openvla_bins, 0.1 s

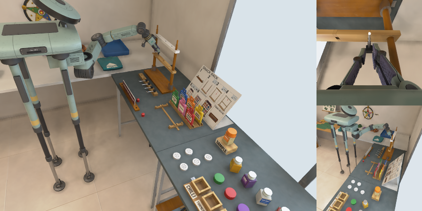R -5 -476 1752, 51 47 72, -43 -59 68, 17. Base. Camera 1772, 9 -78 -62

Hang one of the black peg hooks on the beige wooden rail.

128 129 129 128 128 128 0 128 128 128
